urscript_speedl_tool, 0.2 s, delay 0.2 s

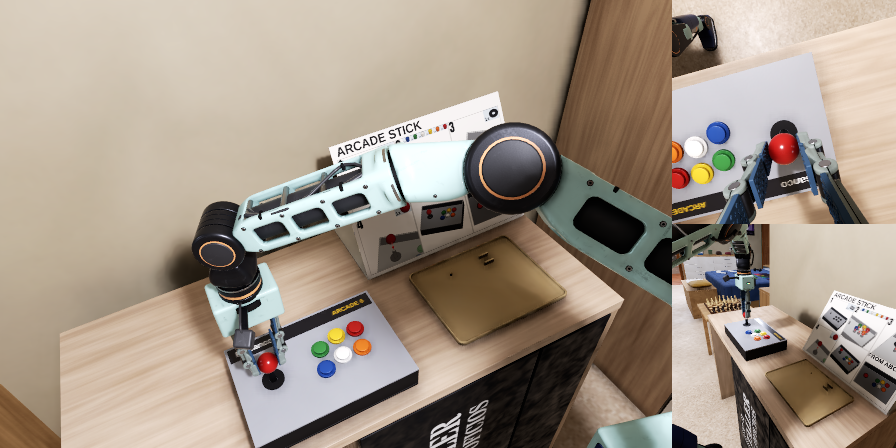R -184 693 443, 0 100 -1, -91 0 -42, 33. Base. Camera 817, -7 67 74, 100 10 0

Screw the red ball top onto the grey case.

speedl(in_tool([0.000, 0.000, 0.000, -0.01, -0.01, 2.05]), a=5)
rq_move(208)
set_base([0.000, 0.000, 0.00])
